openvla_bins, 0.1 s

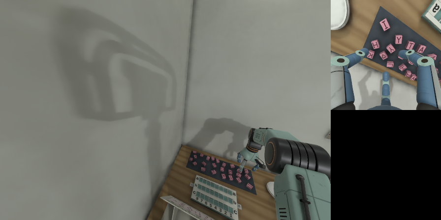R 516 371 724, 0 90 43, -91 -18 38, 74, tips 0 -52 147, 36 21 147, -36 21 147. Base. Camera 742, 0 -90 -44

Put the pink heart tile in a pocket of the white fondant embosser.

129 128 128 127 129 127 95 128 132 128 126 127 128 130 127 128 128 128 128
